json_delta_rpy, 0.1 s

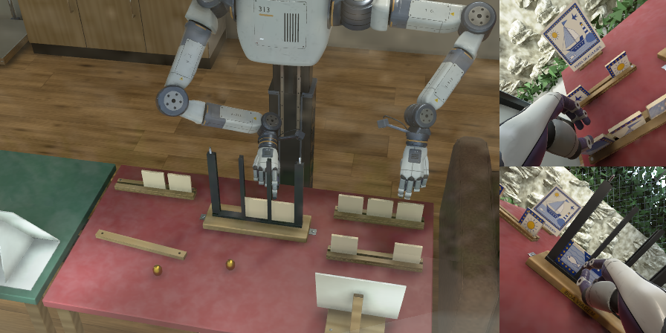R 405 22 55, 49 7 -87, 86 13 50, 0, tips 33 78 95, 28 110 122, 5 41 64, -10 37 59, -22 37 54. L 414 421 135, 0 -1 -100, -100 0 0, 16, tips 15 -32 125, 24 -62 125, 6 -63 126, -10 -40 66, -21 -39 60. Base. Camera 1880 337 1419, -74 -19 -64, -22 97 -4

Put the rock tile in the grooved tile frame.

{"right": {"position": {"x": 0.8, "y": -18.2, "z": 12.0}, "rotation": {"roll": 0.0, "pitch": 0.0, "yaw": -1.0}}, "left": {"position": {"x": -1.2, "y": 5.8, "z": -3.4}}}
